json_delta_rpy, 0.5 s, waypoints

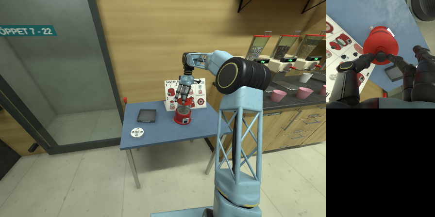R 826 -59 245, 0 0 -100, -77 64 0, 33, tips 0 -29 176, 30 95 176, 0 28 179, -30 95 176. Base. Head -6 35. Camera 27 195 703, 81 -8 -58, -10 -100 0

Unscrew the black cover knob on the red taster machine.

{"arm": {"position": {"x": 0.6, "y": 0.2, "z": -1.0}, "rotation": {"roll": 0.1, "pitch": 0.0, "yaw": -52.3}, "grip": 0.28, "thumb": {"thumb_x": 0.0, "thumb_y": -5.5, "thumb_z": -0.1}, "index": {"index_x": 0.0, "index_y": 28.7, "index_z": -17.7}, "middle": {"middle_x": 0.0, "middle_y": 4.5, "middle_z": -0.2}, "ring": {"ring_x": 0.0, "ring_y": 28.2, "ring_z": -17.7}}, "base": {"forward": -0.1, "left": 0.0, "turn_left": 0.0}}
